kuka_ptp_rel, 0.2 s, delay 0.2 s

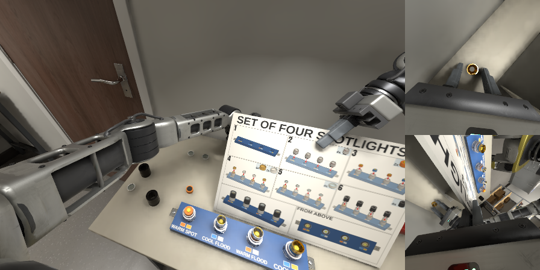R joints 90 44 -87 73 -48 96 -45, 460 -175 241, -39 56 -73, -86 6 50, 3. L joints 66 5 -79 46 79 -55 -27, 591 -29 21, 20 -41 -89, -89 -45 1, 44. Torso joints 429. Base. Camera 121 22 509, 71 20 -67, 27 -96 0

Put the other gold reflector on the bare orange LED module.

R: GRIP(0.2)
L: PTP_REL {A1 -0.04, A2 0.05, A3 0.04, A4 -0.03, A5 0.04, A6 0.01, A7 -0.13}
